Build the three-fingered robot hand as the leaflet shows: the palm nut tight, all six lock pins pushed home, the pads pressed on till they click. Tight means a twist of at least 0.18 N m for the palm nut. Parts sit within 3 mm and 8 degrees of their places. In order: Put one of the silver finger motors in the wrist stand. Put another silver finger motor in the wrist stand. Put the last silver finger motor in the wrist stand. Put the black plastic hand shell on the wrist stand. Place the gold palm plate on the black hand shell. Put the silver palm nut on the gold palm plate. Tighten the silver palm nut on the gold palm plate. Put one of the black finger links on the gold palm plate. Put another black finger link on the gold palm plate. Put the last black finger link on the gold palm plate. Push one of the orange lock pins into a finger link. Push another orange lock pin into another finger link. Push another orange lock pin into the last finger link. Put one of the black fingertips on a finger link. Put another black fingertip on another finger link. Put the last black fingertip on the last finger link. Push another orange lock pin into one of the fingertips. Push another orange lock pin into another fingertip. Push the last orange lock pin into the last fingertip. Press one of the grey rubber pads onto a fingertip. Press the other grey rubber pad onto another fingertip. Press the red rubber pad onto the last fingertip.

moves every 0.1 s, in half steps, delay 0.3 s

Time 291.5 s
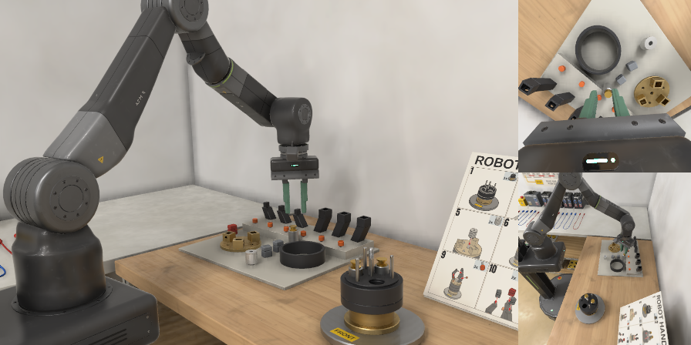C511 R517592587500600500400500498027e460474544

R498506501
hold
hold
hold
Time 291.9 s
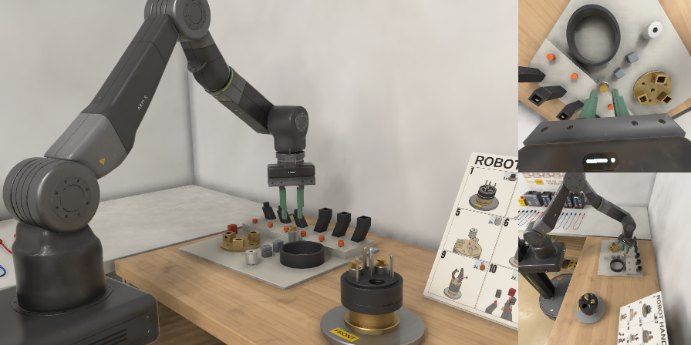C511 R516595590500600500400500497027e460477546

hold
hold
R500498496
hold
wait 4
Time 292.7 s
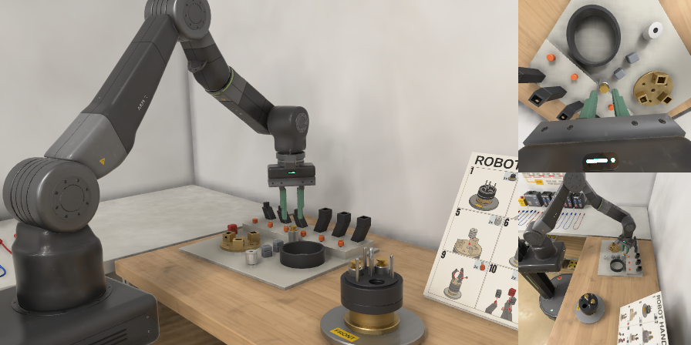C511 R516595589500600500400500497027e460477546

hold
R501512497
R501526497
R500530500
R499522498
R499512498
hold
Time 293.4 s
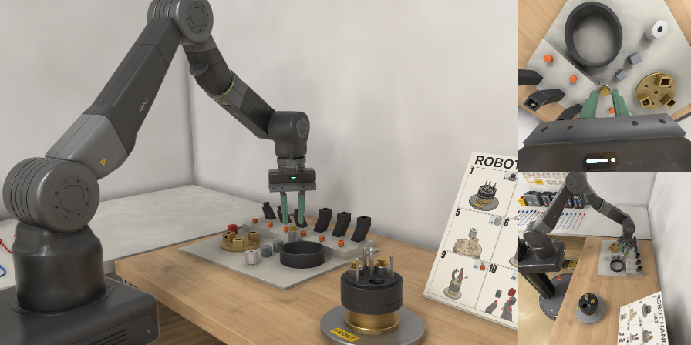C511 R517600589500600500400500497027e462479548

hold
hold
R497498499499500498473
hold
hold
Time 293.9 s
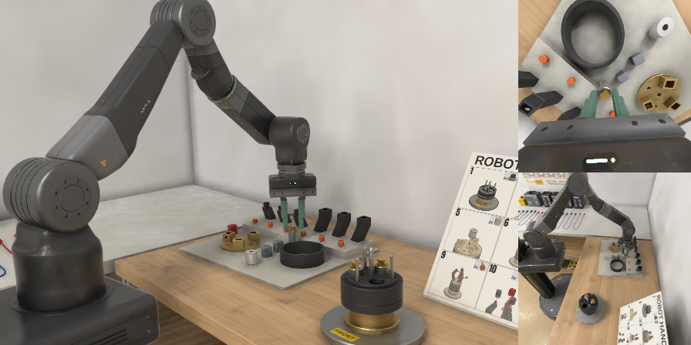C511 R517602589500600500400500497027e462480548

hold
hold
hold
R499492498
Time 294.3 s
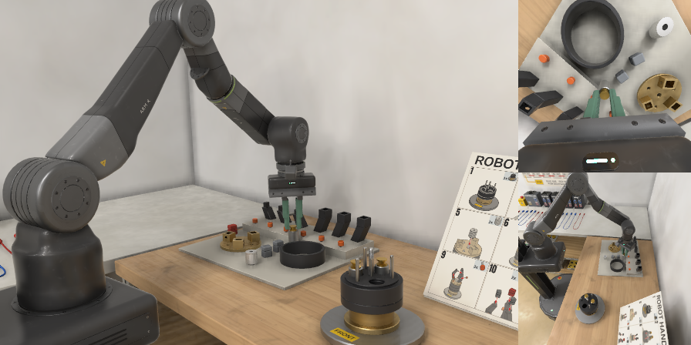C511 R516602589500600500400500497017e462480548

R499480498
R502466490
R504456478
R510450454501498502500
R516450427
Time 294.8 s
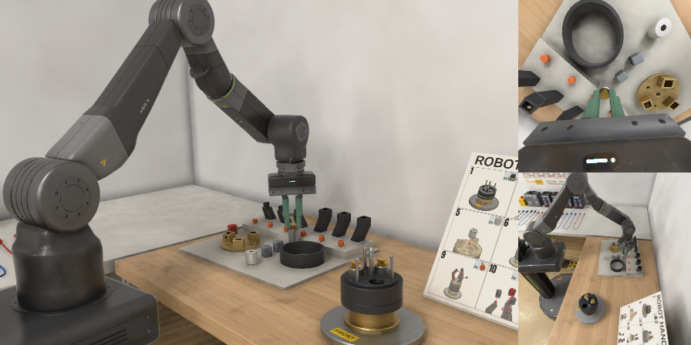C511 R517600589500600500400500497017e462479548

R523454405500498500500
R524458393
R524460389500498500500
R524460389500496500500
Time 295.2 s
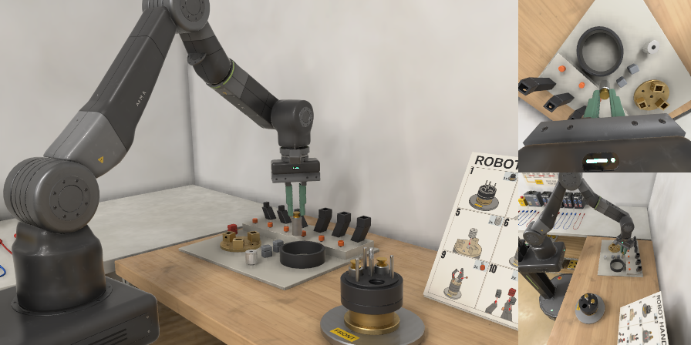C511 R519590580500600500400500496017e461472539

R527460390
R527462390497496499500
R524462389
R524462389500498500500
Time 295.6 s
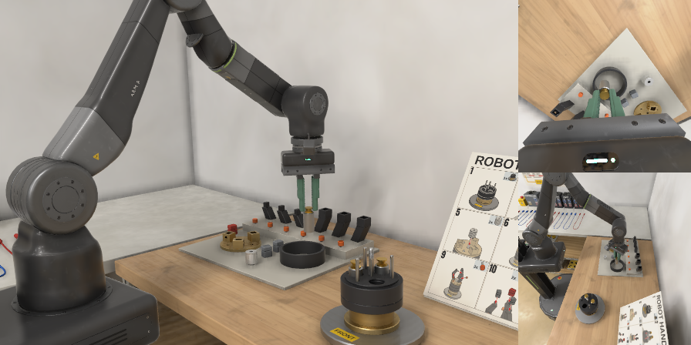C511 R525582556500600501400500494017e460463525

R524462389500496500500
R524462389
R525462391497498499500
R525462391497496499500
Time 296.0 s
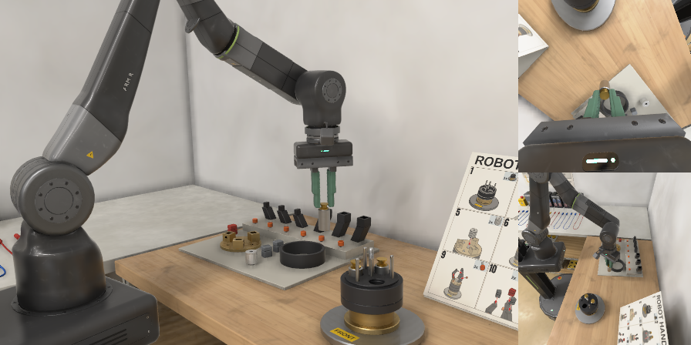C511 R531572529500600501400500491017e460457509

R524462389
R524462389500498500500
R522464394500498500500
R521470401
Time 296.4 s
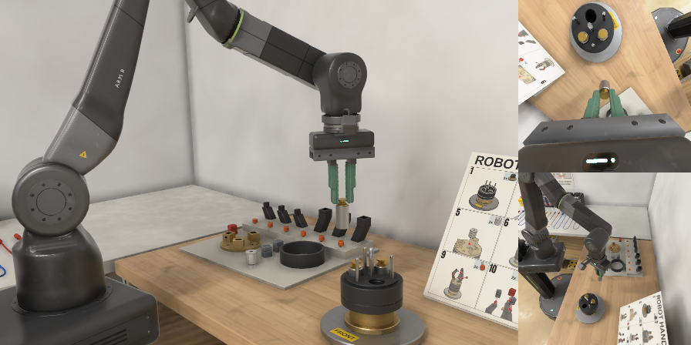C511 R537565505500600500401500488017e460455498

R519480418499498498500
R513492437
R506506459
R502524479
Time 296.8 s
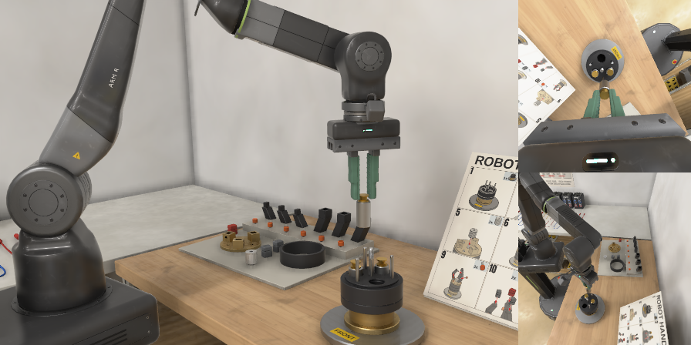C511 R543558482500600501401500487017e462456489

R501532493
R499528498
R497518499
hold
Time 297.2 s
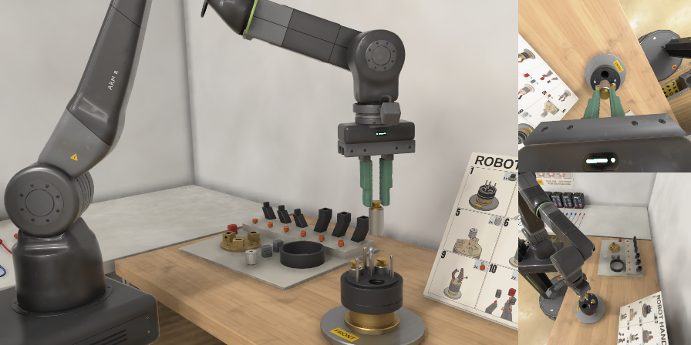C511 R545560475500600500401500486017e464457487

hold
hold
hold
R496498502
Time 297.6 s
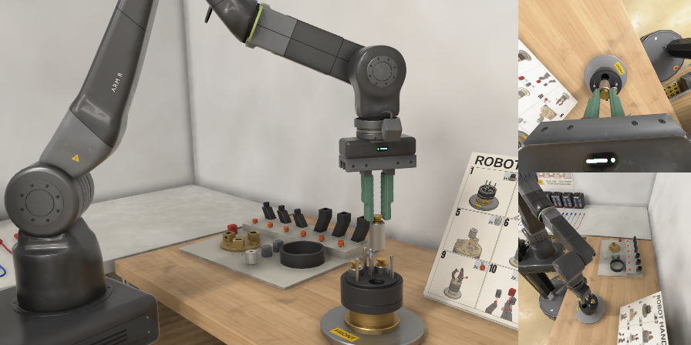C511 R545565474500600500401500486017e466458487

R497498504
hold
hold
hold
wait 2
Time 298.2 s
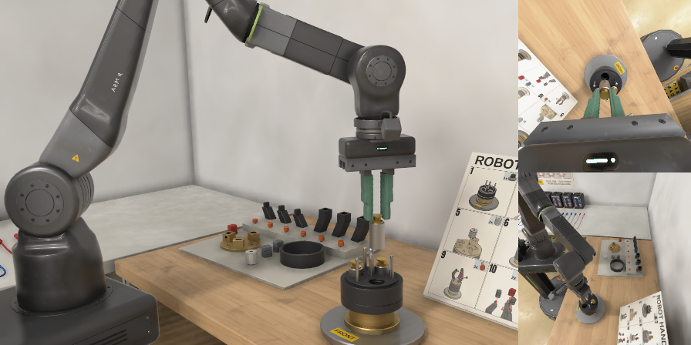C511 R545565475500600500401500486017e466458487

hold
R496510500
R495526498
R495544498
R496554500
R498548501
R498534501
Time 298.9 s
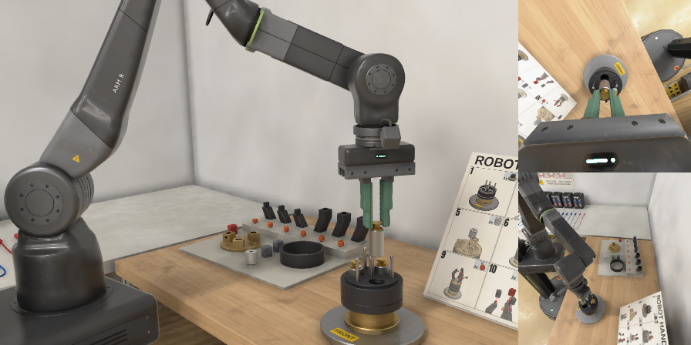C511 R544570474500600500401500486017e469459487

R497524499
R496520500
R497526499
R498534501
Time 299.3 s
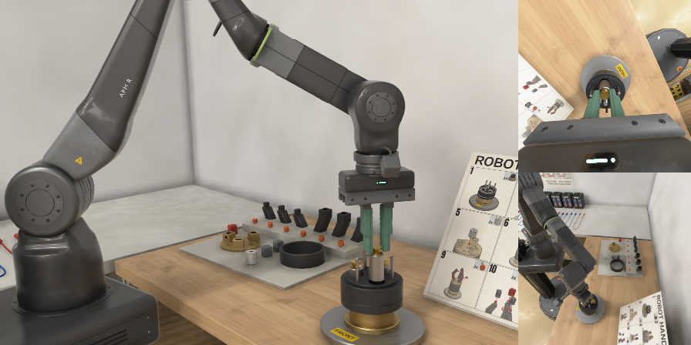C511 R544579474500600500401500486017e473462488

R498530501
R496520500
R496510500
hold
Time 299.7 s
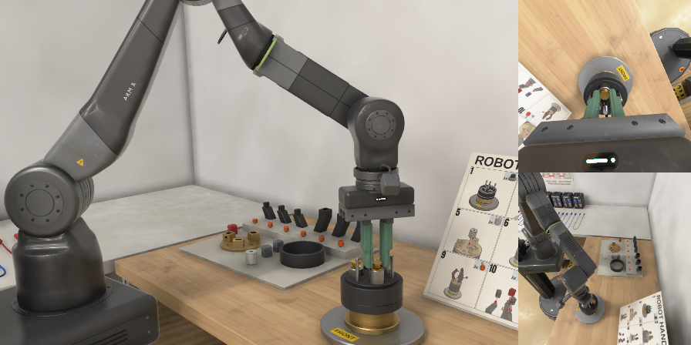C511 R545586474500600500401500486017e477465488

hold
R497500499500500500510
hold
hold
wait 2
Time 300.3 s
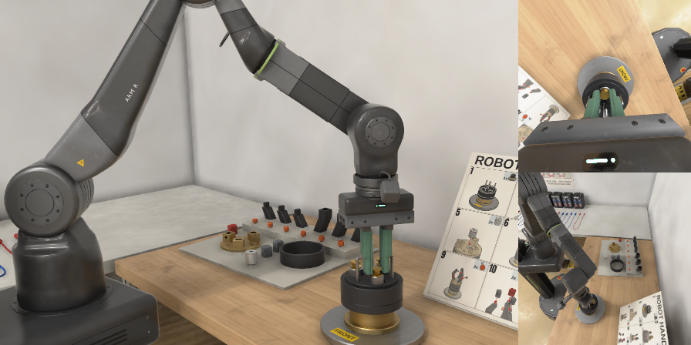C511 R544587474501600500401501486017e477465488

hold
R496492502
R498482501
R498468501
R497456499
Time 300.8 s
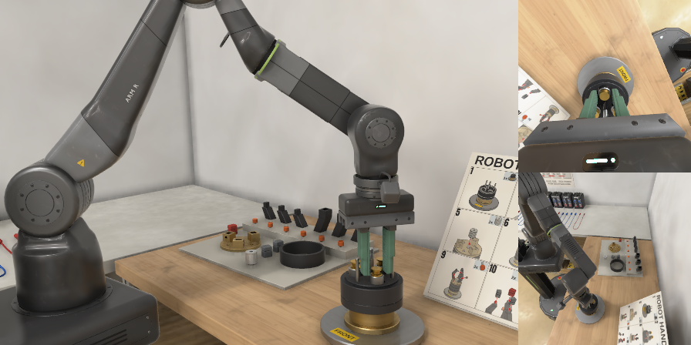C511 R544587474500600500401500486027e477465488

R497454499
R498466501
R498482501
R498492501
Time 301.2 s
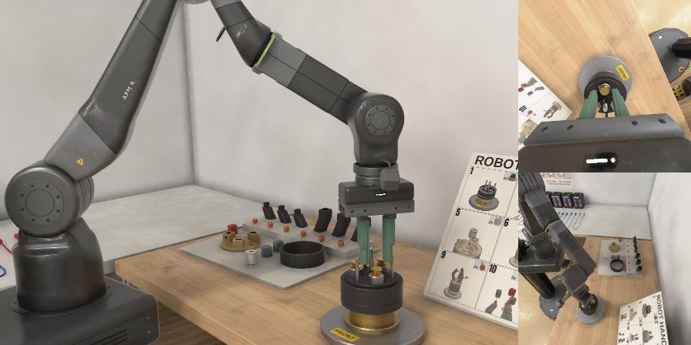C511 R544581474500600500401500486027e474463488

hold
hold
hold
R493502513500500500540
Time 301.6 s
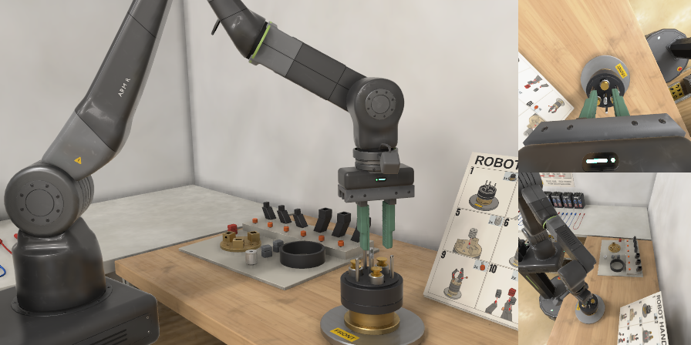C511 R544576474500600500401500486027e472461488

R488506529500500500540
R484510556500502500540
R477514579500502500540
R472520600500502500540
R470520608500504500540
